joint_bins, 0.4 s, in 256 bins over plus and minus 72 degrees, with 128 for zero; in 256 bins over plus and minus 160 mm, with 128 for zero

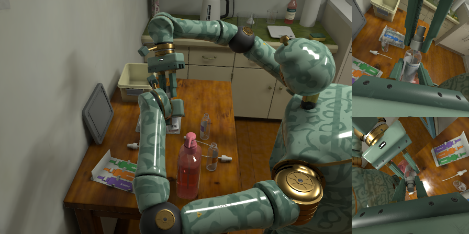R joints 135 5 -100 51 -69 116 -72, 549 35 1082, -33 44 -83, 93 -2 -38, 24. L joints 108 46 -67 110 -90 75 -21, 528 62 1032, 13 -75 -65, -92 -34 20, 37. Torso joints 166. Base. Camera 186 779 1618, 33 -73 -60, -91 -42 1

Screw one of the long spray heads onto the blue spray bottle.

131 127 122 128 135 126 207 48 128 128 128 128 128 128 128 76 128 128 128 128
